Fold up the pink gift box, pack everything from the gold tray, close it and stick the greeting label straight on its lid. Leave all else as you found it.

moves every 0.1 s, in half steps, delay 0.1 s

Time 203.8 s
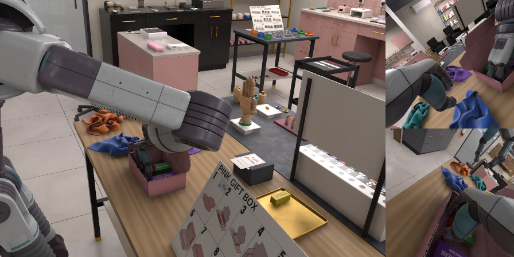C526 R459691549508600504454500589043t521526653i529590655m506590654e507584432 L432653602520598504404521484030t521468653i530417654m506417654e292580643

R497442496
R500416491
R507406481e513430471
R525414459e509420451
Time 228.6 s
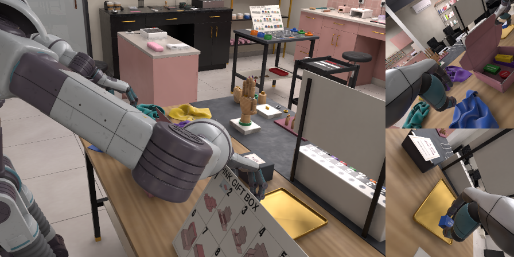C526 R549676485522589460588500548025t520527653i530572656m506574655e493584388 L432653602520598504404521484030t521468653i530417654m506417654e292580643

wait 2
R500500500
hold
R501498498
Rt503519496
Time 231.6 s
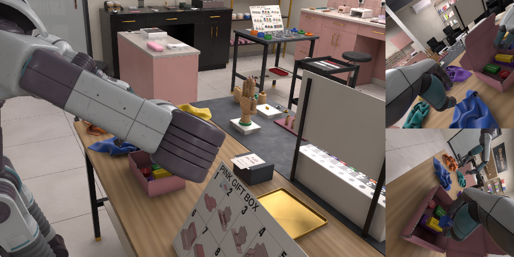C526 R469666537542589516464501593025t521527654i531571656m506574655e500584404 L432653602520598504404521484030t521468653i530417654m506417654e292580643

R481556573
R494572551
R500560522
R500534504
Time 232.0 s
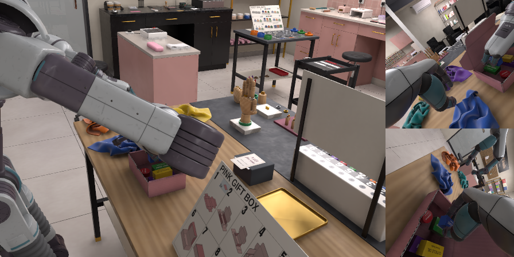C526 R465678553542589515464501593025t521527654i531571655m506574655e501596423 L432653602520598504403521484030t521468653i530417654m506417654e292580643

R501522498
R501520498e497506501
R501514498
R500504500
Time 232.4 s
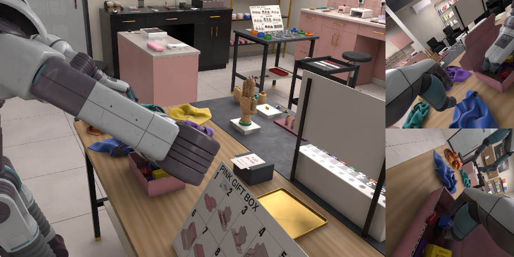C526 R465684554542589516464500593025t521527654i531571655m506574655e499600423 L432653602520598504404521484030t521468653i530417654m506417654e292580643

hold
hold
Rt502515498i499488496m500497499
Rt501505500i500496499m500499500
Rt500499500i500501500m500501500
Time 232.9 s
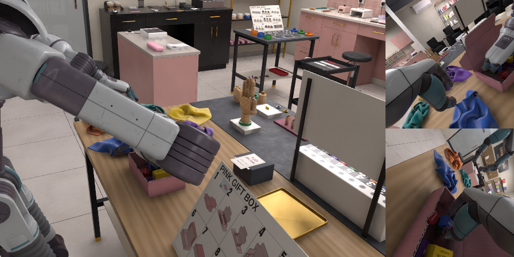C526 R465684554542589516464500593025t521527654i531571655m506574655e499600423 L432653602520598504404521484030t521468653i530417654m506417654e292580643

hold
Ri500501500m500501500
Rt500500499i500501500m500501500
Rt500498500i500503500m500503500
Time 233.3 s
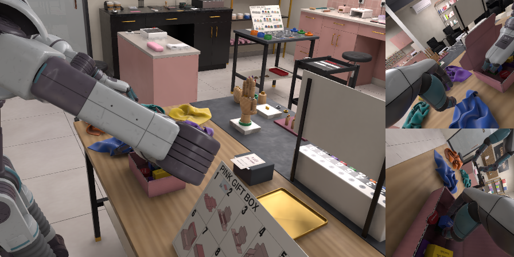C526 R465684554542589516464500593029t521525654i531573656m506575655e499600423 L432653602520598504404521484030t521468653i530417654m506417654e292580643

Rt500495499i500508499m500508499
Rt500494500i499514499m500513499
Rt500493500i499517499m500514499
Ri499513500m500511500
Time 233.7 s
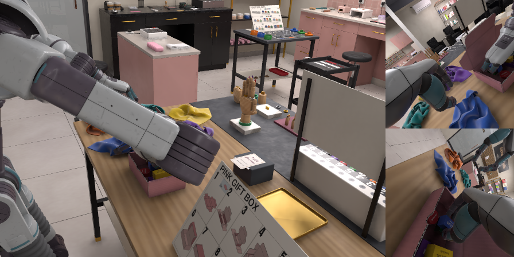C526 R465684554542589516464500593040t521521653i531580655m506583655e499600423 L432653602520598504404521484030t521468653i530417654m506417654e292580643

Rt500498500
Rt500501500
Rt500502500
Rt500503500
Rt500503500
R498496499t500503500
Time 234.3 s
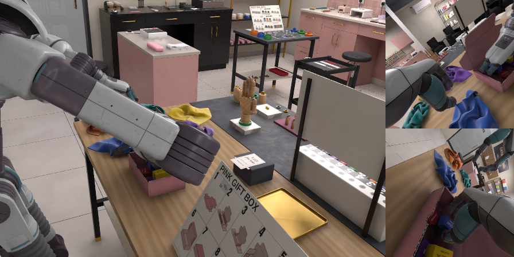C526 R465684554542589516464500593054t521519653i530593655m506593655e499600423 L432653602520598504404521484030t521468653i530417654m506417654e292580643

R495476493t500503500
R490452488500502500500
R490434484508512502500
R492430480514522503500
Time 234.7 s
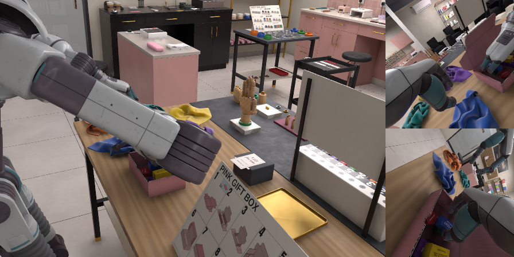C526 R464679553542589516465500594051t521522653i530593655m506593655e500598422 L432653602520598504404521484030t521468653i530417654m506417654e292580643

R500434469516526504500e479510440
R508442462516526504500e478504437
R507466472513518502500
R503490490504506500500
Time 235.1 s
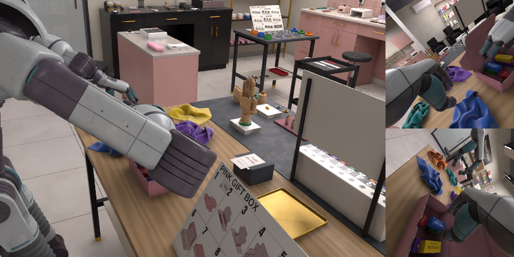C526 R464664547543589519482488598050t521522653i530593655m506593655e496599410 L432653602521598504404521484030t521468653i530417654m506417654e292580643

hold
hold
hold
hold
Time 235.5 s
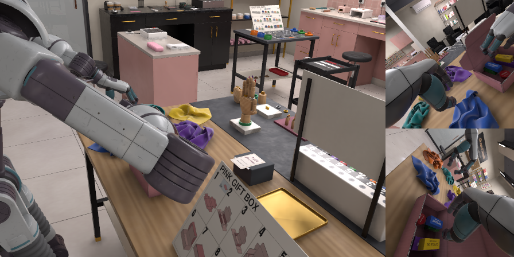C526 R464663546543588519484486598050t521522653i530593655m506593655e495600408 L432653602520598504404521484030t521468653i530417654m506417654e292580643

hold
hold
L500500500
hold
hold
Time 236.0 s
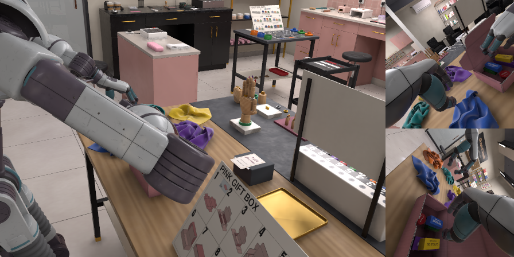C526 R464663546543588519484486598050t521522653i530593655m506593655e495600408 L432653602520598504404521484030t521468653i530417654m506417654e292580643

B496500500
B484501500
B469502501
B455503501
B447504502
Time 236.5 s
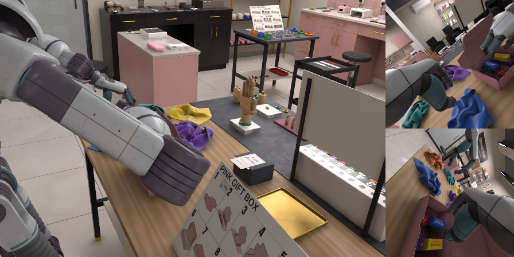C526 R460664544542589519484486598050t521522653i530593655m506593655e489600405 L427654600519598503403520484030t521468653i530417654m506417654e286580640

B446504502
B453503501
B465502501
B481501500
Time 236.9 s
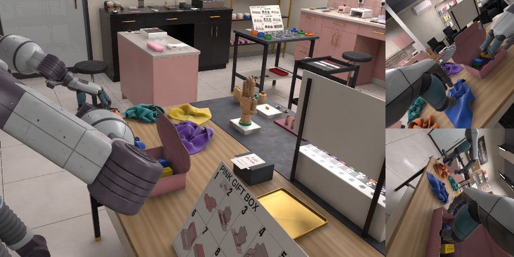C526 R436663534543588520484486598050t521522653i530593655m506593655e469600397 L403653591521598504404521483030t521468653i530417654m506417654e265580631

hold
hold
hold
L500500500
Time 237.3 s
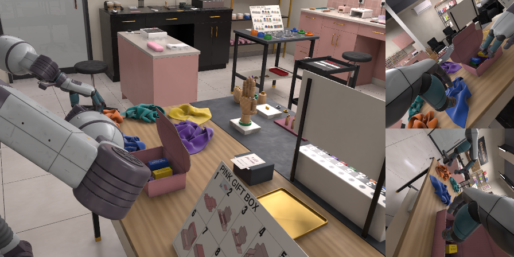C526 R433663533543588520484486598050t521522653i530593655m506593655e464600395 L400653589521598504404521483030t521468653i530417654m506417654e260580629

hold
hold
hold
hold
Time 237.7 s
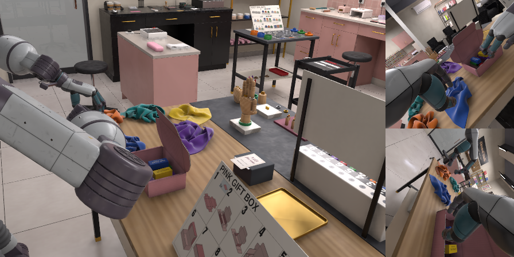C526 R433663533543588520484486598050t521522653i530593655m506593655e465600395 L400653589520598504404521483030t521468653i530417654m506417654e261580629

hold
hold
R519474507513516502500t500504500i500496500m500496500 L518498500t500502500i500497500m500497500
R537448516525532504500t500505500i500495500m500495500 L536496500t500506500i500494500m500493500
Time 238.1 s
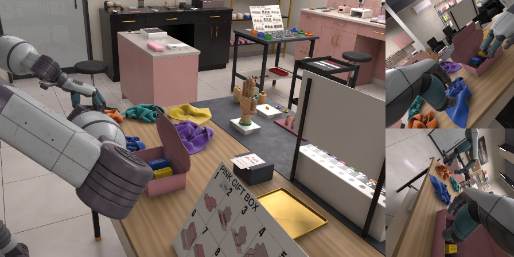C526 R433663533543588520484486598050t521522653i530593655m506593655e465600395 L400653589520598504404521483030t521468653i530417654m506417654e261580629

R546440519529538504500t500501500i500499500m500499500 L544494502t500507500i500492500m500492500
R549440518529538504500t500505499i500496499m500499499e480532494 L544494502504506500500
R550442517529538504500t500501500i500499500m500499500e482530500 L545496500513530500500
R552442513529540501500t500503500i500497500e482532504 L543496500522552500500
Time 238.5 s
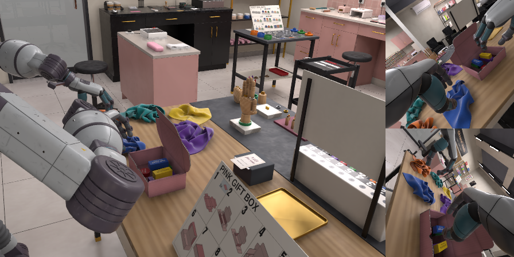C526 R442651537545586525509467594044t521526653i530590655m506591654e460606392 L409652589520598505403521485044t521474653i530409654m506409655e266592628

R553444507529540501500t501508499i500494499m500497500e479534505 L540494500527562500500
R555446501530538502500t500501500i501500500m500499500e482532504 L540496500526566502500
R561452500530538502500t500499500i500502500e484532510 L540498500526566502500
R564456501529540501500e484534519 L539496502525564499500
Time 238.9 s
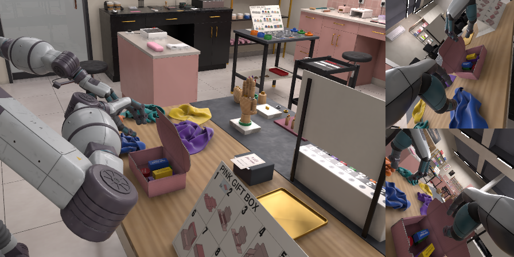C526 R454639539550581530536449578034t522532653i530584654m506588654e457612393 L418651589523596514407518531046t521475653i530408654m506409655e276589633

R564460506529538501500e486534527 L538494504521562498500
R563466510529536501500e487532534 L536496505518560496500
R560470510526536502500t500499500e489534539 L534500504514560494500
R562468511524536501500e492532547 L535496507512560490500
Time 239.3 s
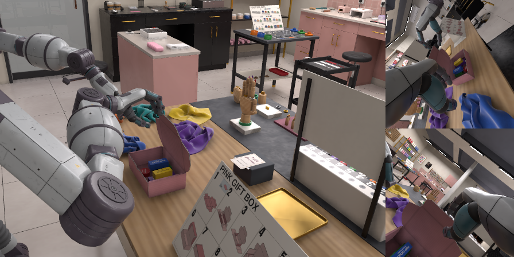C526 R468630540556576532556437553039t522529653i530588654m506588654e454619397 L427651590532593518432509572046t521475653i530408654m506408655e287588636

R546478510520528501500e493526539 L534498508510562489500
R521490506 L537500507511564488500
L541496508511566488500
L541496508511568488500
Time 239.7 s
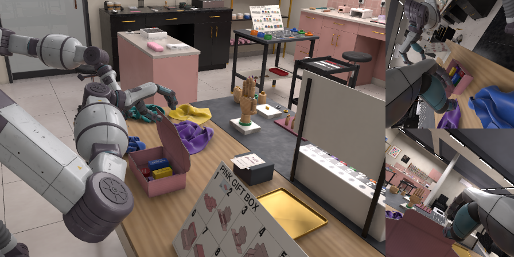C526 R477624542561573531565432533040t521528653i530588654m506588654e453623404 L435649591547588508472505596046t521475653i530408654m506408655e297592637

L543496508511568488500
L545498509513566488500
L545500509513566488500
L545498509514568489500
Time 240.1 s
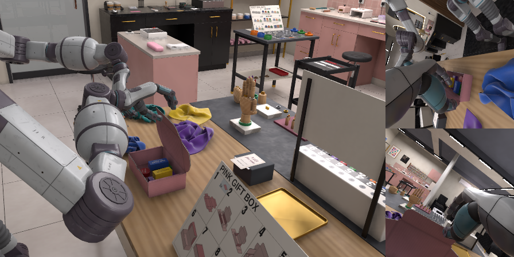C526 R477624542561573531565431533040t521528653i530588654m506588654e453623405 L444648592555583489523497597046t521475653i530408654m506408655e314601635

L545498509513552493500
L546496506506526496500
L544498502
L542498501504500502500e545496491
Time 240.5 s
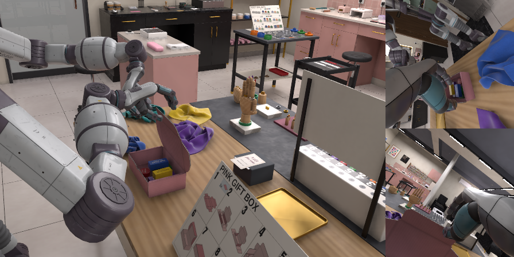C526 R478625542561573531565431533040t521528653i530588654m506588654e453623405 L454647593554580474557489582046t521475653i530408654m506408655e333603631

R500500500 L532498503
hold
L502502501
hold
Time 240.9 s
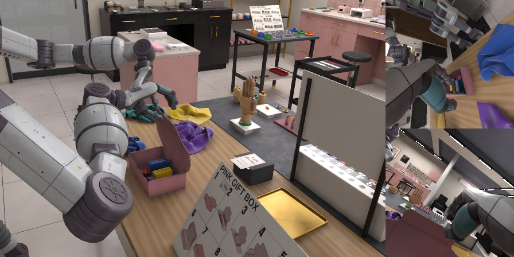C526 R478625542561573531565431533040t521528653i530588654m506588654e453623405 L461647593553581474557488581046t521475653i530408654m506408655e341603630

L500498500
hold
hold
L502500501
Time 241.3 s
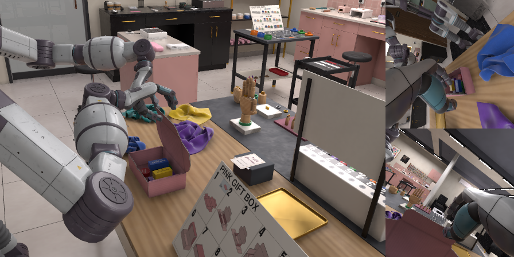C526 R477625542561573531565431533040t521528653i530588654m506588654e453623404 L461647593553581475557488581046t521475653i530408654m506408655e341603630

hold
hold
hold
L512522481500506500500
R502504501 L524544463500512500500
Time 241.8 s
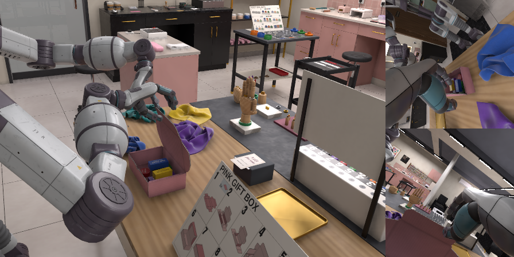C526 R477625542561573531565431533040t521528653i530588654m506588654e453623404 L461647593553581475557488581046t521475653i530408654m506408655e341603630

R509524505 L530554455502514501500
R517540506 L529544461503512499500t501496500i500501500m500502500
R519550507 L517526475502508501500t501493500i500504500m500505500
R514548507t500501500i500499500m500499500e492508498 L504510493502502501500m500505500
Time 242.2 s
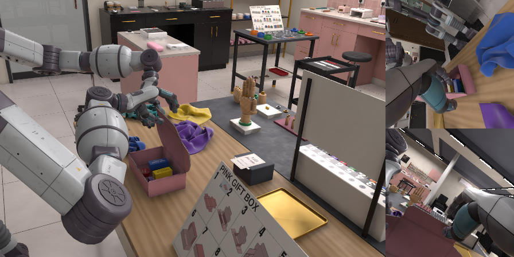C526 R479629543561573531565432533040t521528653i530588654m506588654e452625404 L467656584551581470564488576045t521474653i530408654m506409655e349608625

R506530505t500505500i500495500m500495500 Lt500495500i500504500m500505500
L497500501t500495500i500504500m500505500
Ri500495500m500495500 Li500504500m500505500
Rt500504500i500495500m500495500 Lt500496500i500504500m500505500
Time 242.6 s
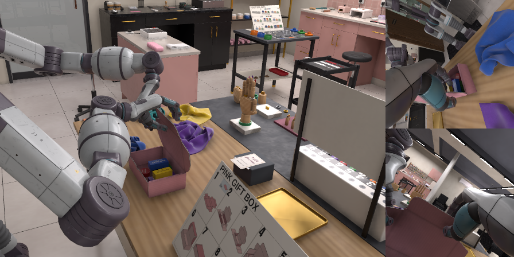C526 R481636544561573531565431533033t522531653i530585655m506584654e450626404 L467658584550581470565487575032t522467653i530413654m506415655e350608624

R503500499i500495500m500495500 Lt500496500i500504500m500505500
Rt500503500i500495500m500495500 Lt499496500i500504500m500505500
R500500500t500504500i500495500m500495500 Lt499495500i500504500m500505500
Ri500495500m500495500 Lt500495500i500504500m500505500
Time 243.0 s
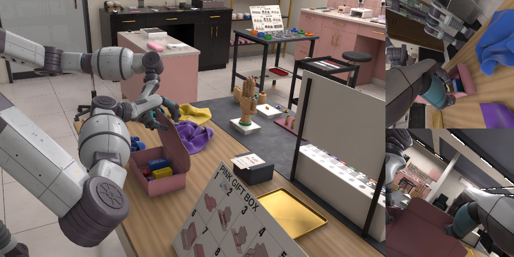C526 R482636544561573531565431533023t522535653i530579655m506579654e450626404 L467658583550581470565487575022t522462654i530418654m506421655e350608624

Rt500504500i500495500m500495500 Lt500495500i500504500m500505500
Rt500504500i500495500m500495500 Lt500495500i500504500m500505500
Rt500504500i500495500m500495500 Lt500495500i500504500m500505500
Rt499504500i500495500m500495500 Lt500499500i500504501m500501500
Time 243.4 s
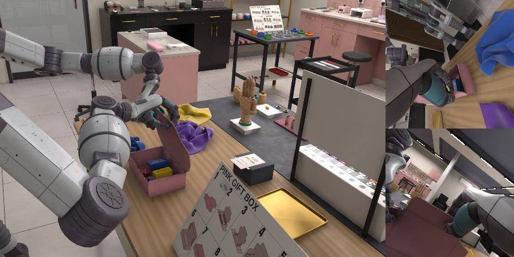C526 R481636544561573531565431533013t522539653i530573655m506573654e450626404 L467658583550581470565487575011t521457654i530423654m506427655e350608624

Rt499504500i500495500m500495500 Li500504500
Rt500504500i500494500m500495500 Li500505500
Rt500505500 Lt500500499i500507499
Rt501506498i500496498m500498499 Li500505500
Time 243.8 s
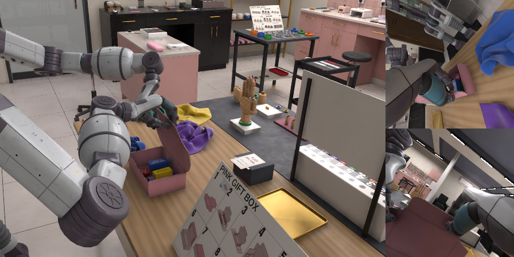C526 R481636544561573531565431533003t521544653i530567655m506567655e450626404 L467658583550581470565487575008t521456654i530428655m506428655e350608624

Rt502519493i500488494m500494496 Li500505500
R498502499501500498500t504532486i499480490m500490494 Lt501493498i500503499m500503499
R489506495506502488500t505536484i499477489m501488494 Lt502479493i499511495m500508497
R479512489512502477500m501488494 Lt504467486i499518490m501512494
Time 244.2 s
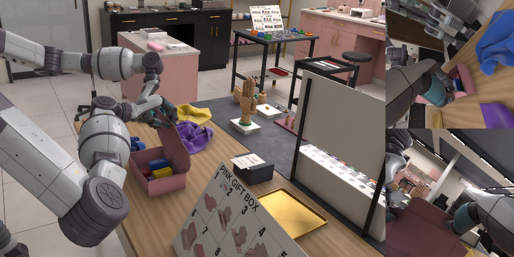C526 R481636544561573531565431533000t522546652i530565654m506565654e450626404 L467658583550581470565487575004t521456653i530434655m506428655e350608624

R474520485518500464500t505534484e466528478 Lt505465484i499520489m501514493
R474526485524500454500i500477489e463532481 Lt505467485i499520490
R478534486525500447500e462534492
R480538490525500447500e469532504
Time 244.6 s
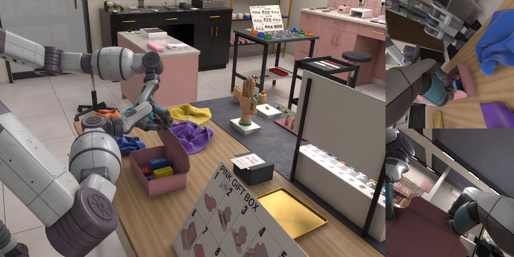C526 R477638541577551538546414523000t521548652i529565654m506565654e444632400 L467658583550581470565487575000t521451652i529435653m506429654e350608624

R485538494523500451500e476528517
R488540496521500455500e482526527
R495536497516500468500
R496534498509500482500t503525490i500481492m501490495
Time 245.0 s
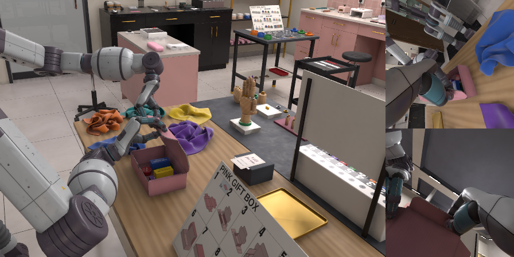C526 R473643540589513544512401506000t522549652i529565654m506565654e438638403 L467658583550581470565487575000t520451652i527435653m506429654e350608624

R495532497t501509497i500494497m500497498
R489538495499500502500t499500500i499500500m500501500
R488542494496500507500t499500499i498501500
R488542492495500509500i499500500
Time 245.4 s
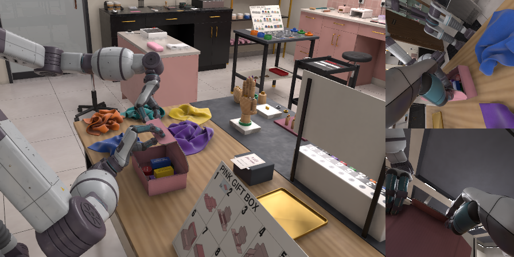C526 R472649539589504545504400502000t522547653i530567655m506567654e436641405 L467658583550581470565487575000t520450652i527435653m506428654e351608624

R490540493495500511500t500500499i499498499m500498499
R490540493495500511500t500499499i499498498m500497497
R490538493495500511500t500496500i499504498m500500497 Lt507469486i501521490m501516493
R492534494495500511500t500491500i500509498m501501495e496502494
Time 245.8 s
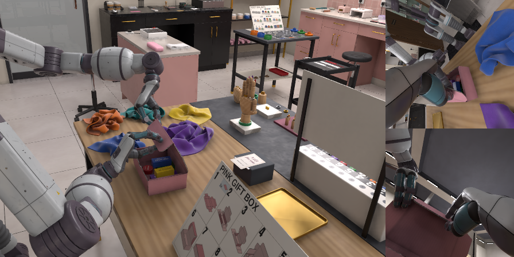C526 R469656538589510545509401505012t521543653i529573656m505578658e433642404 L467658583550581470566487574000t519450652i527435653m506427655e351608624

R496516498t500490501i500511498m501509498e501498498
R498500499498500504500t500494501i501507500m500507500
R489478495495500511500i501502501
R478458486490498520500
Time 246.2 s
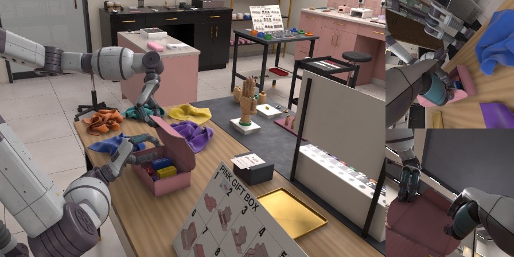C526 R468661537588515544514401507026t521534653i529582653m506580653e432643403 L467658584550581470565487575000t522451652i533436653m507430654e351608624

R473442470485484528500m500500501
R469442459481472533500i500499500e533428400
R480460469486478522500e528442431
R493486487e511476474
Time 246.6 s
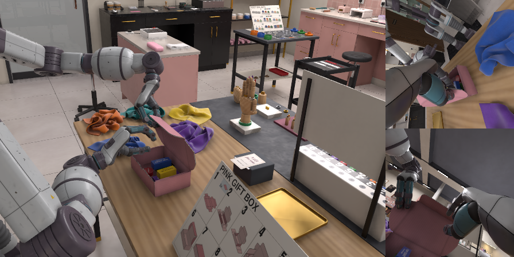C526 R462651532578537550531407520027t521534653i530582655m506582654e436634388 L467658584550581470565487575000t522451652i533436653m507430654e351608624

hold
hold
hold
hold
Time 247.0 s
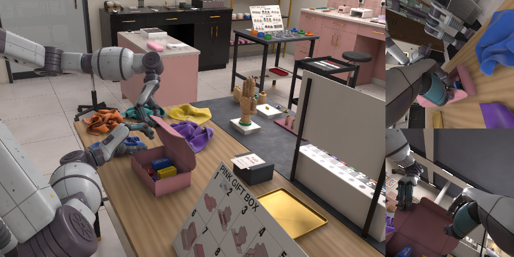C526 R461649531575541552533409524026t521534653i530581655m506581655e437631385 L467658584550581470565487575000t522451652i533436653m507430654e351608624

hold
R498500499 L498498499
hold
hold
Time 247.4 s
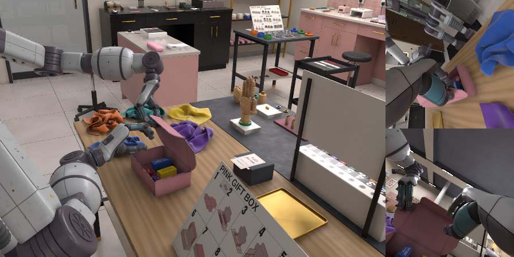C526 R461649530575541552533409523026t521534653i530581655m506581655e437631385 L467658583550581470565487575000t522451652i533436653m507430654e350608624

Lt505468485i496520490
hold
Re488506496
Re470520489
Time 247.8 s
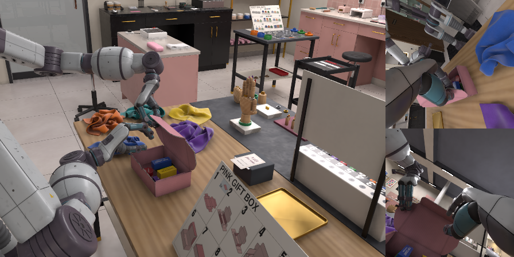C526 R461649530575541552533409523026t521534653i530581655m506581655e437631385 L467658583550581470565487575000t521451652i529435653m507430654e350608624

Re456530484
R499502497e450532483
Re448532487
Re447530489
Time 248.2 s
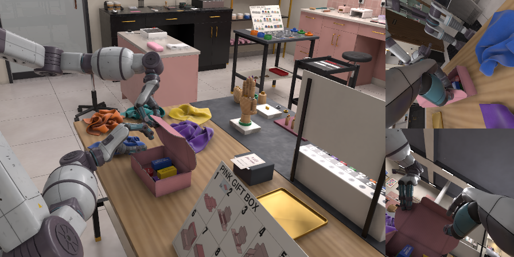C526 R461649530575541552533409524026t521534653i530581655m506581655e429636382 L467658583550582470565487575000t520451652i528435653m507431654e350608624

Re446532491
R501500498e446532492
Re442532495
Re441530497
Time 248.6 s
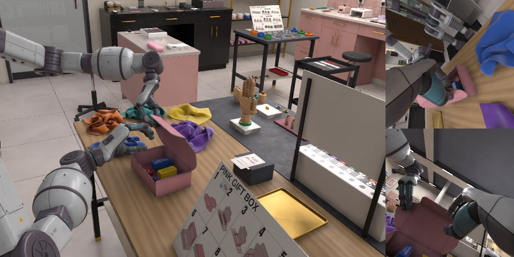C526 R461649530575541552533409524026t521534653i530581655m506581655e417643380 L467658583550582470565487575000t520451652i528435653m507431654e350608624

R498500499e439528500
Re436528501
Re435528505
R501502498e446522504
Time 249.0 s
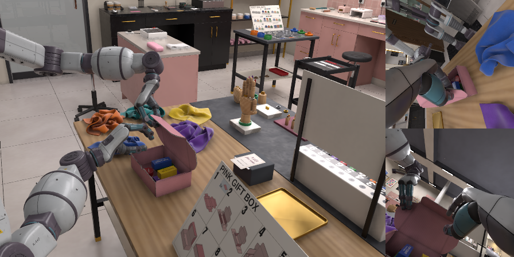C526 R461649530575541552533409523026t521534653i530581655m506581655e404649380 L467657583550581470565487575000t520451652i528435653m507431654e350608624

hold
hold
hold
R516478499482488504500t500498500i500502500m500502500
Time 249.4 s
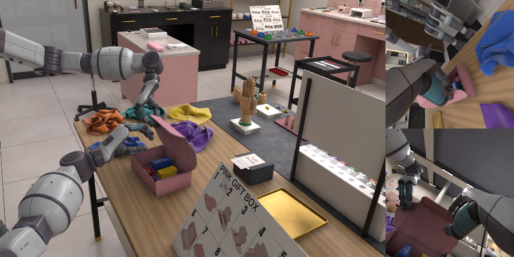C526 R461649530575540552533408523026t521534653i530581655m506581655e397652380 L467658583550581470565487575000t520451652i528435653m507431654e350608624

R529454501465474507500t500495500i500505500m500505500e589440458
R530444502459468506500t500492500i500509500m500509500e622414455
R524454501459468506500t500492500i500508500m500508500e630400461 Lt508468485
R524458501461470505500e623396471
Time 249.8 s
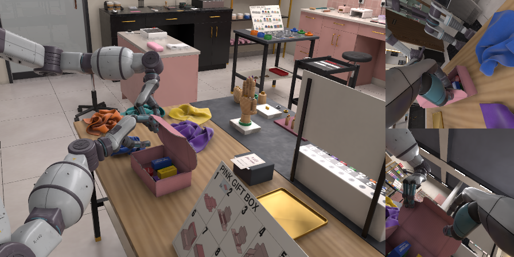C526 R465642531566553553530417546035t521530653i530586655m506586655e413642374 L467657583550581471565487575000t520451652i528435653m507431654e350608624

R522460500463470506500e609398480
R521460502462470508500e600398488
R522460500462470508500e594396496
R527462500463470506500e589394503
